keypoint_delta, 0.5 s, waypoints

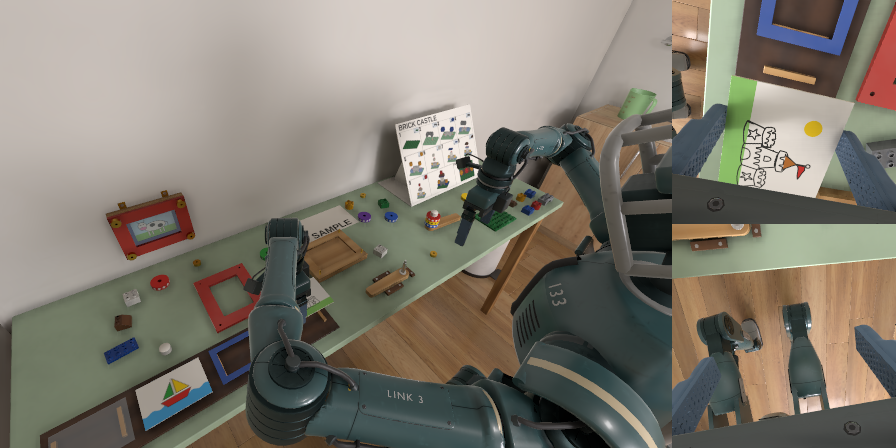R 346 488 595, 0 100 0, 72 0 69, 110. L -76 621 465, 0 100 0, -58 0 81, 90. Base. Camera 726, 3 64 77, 100 -5 0

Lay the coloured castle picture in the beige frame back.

L500501500502499496496499503 B540507485
